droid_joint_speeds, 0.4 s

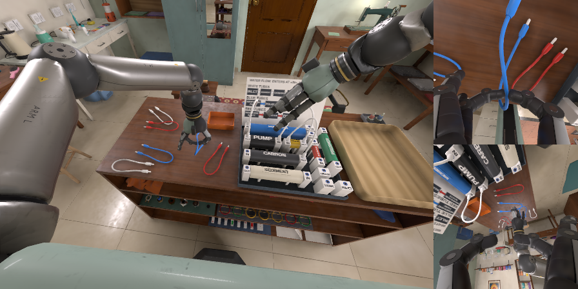R joints 112 58 -90 112 -64 25 3, 541 -143 1179, 20 58 -79, -91 42 7, 24, tips 0 -22 129, 23 96 134, 0 20 130, -23 101 130. L joints 102 20 -118 80 -70 21 -116, 576 136 919, -11 -2 -99, 8 -100 1, 2, tips 0 12 130, 23 -77 145, 0 -8 131, -23 -78 145. Torso joints 751. Base. Head 6 50. Camera 132 5 1473, 63 6 -77, 10 -100 0

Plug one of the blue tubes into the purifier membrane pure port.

[0.00, 0.00, 0.00, -0.01, 0.00, 0.00, -0.01, 0.81, 0.000, 0.000, 0.000, 0.000, 0.000, 0.000, 0.000, 0.000, 0.000, 0.000, 0.000, 0.000, 0.21, 0.52, 0.27, 0.73, 0.16, -0.43, 0.43, 1.00, 0.000, 0.000, 0.000, 0.000, 0.000, 0.000, 0.000, 0.000, 0.000, 0.000, 0.000, 0.000, 0.000, 0.000, 0.000, 0.000, 0.00, 0.00]
